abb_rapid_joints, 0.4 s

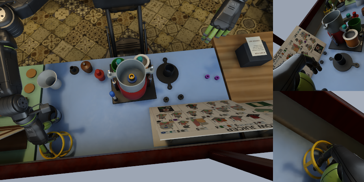R joints 94 42 -112 50 108 -43 9, 670 -364 858, -6 15 -99, 100 -3 -7, 93, tips 15 -12 123, 20 50 123, 4 142 113, -11 50 119, -28 76 109. L joints 112 93 -90 121 107 -72 -10, 365 337 1013, -1 0 -100, -77 64 0, 45, tips 16 -17 124, 23 -77 126, 6 -77 125, -10 -41 66, -21 -39 60. Torso joints 353. Base. Camera 722 1 1513, -29 2 -96, 13 99 -2
T_ROB_R: MoveAbsJ [93.7,41.7,-112.3,50.3,108.5,-42.7,9.3], vmax, fine, tool0;
T_ROB_R: g_MoveTo 93.4;
T_ROB_R: Set_thumb [15.2,-12.3,122.9];
T_ROB_R: Set_index [20.5,50.4,123.2];
T_ROB_R: Set_middle [4.0,141.8,112.6];
T_ROB_R: Set_ring [-11.5,50.1,118.7];
T_ROB_R: Set_little [-28.0,76.4,109.4];
T_ROB_L: MoveAbsJ [111.6,92.9,-90.3,121.2,106.8,-72.3,-9.9], vmax, fine, tool0;
T_ROB_L: g_MoveTo 44.9;
T_ROB_L: Set_thumb [15.5,-16.8,124.2];
T_ROB_L: Set_index [23.5,-76.6,125.6];
T_ROB_L: Set_middle [6.2,-76.9,125.3];
T_ROB_L: Set_ring [-9.7,-40.6,65.9];
T_ROB_L: Set_little [-21.0,-39.1,59.5];
Set_torso [352.7];
Set_base [0.0,0.0,0.0];

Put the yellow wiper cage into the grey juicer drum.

T_ROB_R: MoveAbsJ [107.2,46.5,-116.4,71.9,97.3,-47.9,30.0], vmax, fine, tool0;
T_ROB_R: g_MoveTo 93.9;
T_ROB_R: Set_thumb [15.2,-12.4,123.4];
T_ROB_R: Set_index [20.5,51.1,123.3];
T_ROB_R: Set_middle [4.1,142.8,111.2];
T_ROB_R: Set_ring [-11.5,49.9,118.7];
T_ROB_R: Set_little [-27.9,76.2,109.4];
T_ROB_L: MoveAbsJ [111.5,92.8,-90.3,121.1,106.7,-72.3,-10.0], vmax, fine, tool0;
T_ROB_L: g_MoveTo 45.2;
T_ROB_L: Set_thumb [15.5,-16.1,124.2];
T_ROB_L: Set_index [23.4,-76.6,125.6];
T_ROB_L: Set_little [-20.7,-39.1,59.6];
Set_base [-0.1,-0.2,0.0];
